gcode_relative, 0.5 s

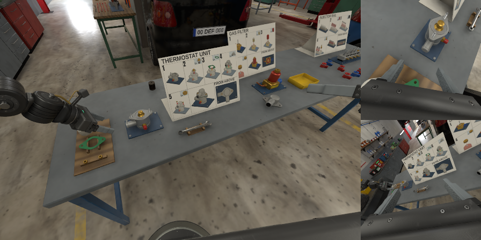R 390 -405 1211, 77 52 -38, 39 -85 -36, 110. L 553 252 974, 33 -46 -82, -81 -59 0, 84. Base. Head -7 48. Camera 128 -11 1433, 66 -8 -74, -12 -99 0

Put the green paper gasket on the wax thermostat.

T2 G91 G1 X-27.6 Y63.0 Z-16.2 A-0.2 B-0.3 C-8.8 S84.2
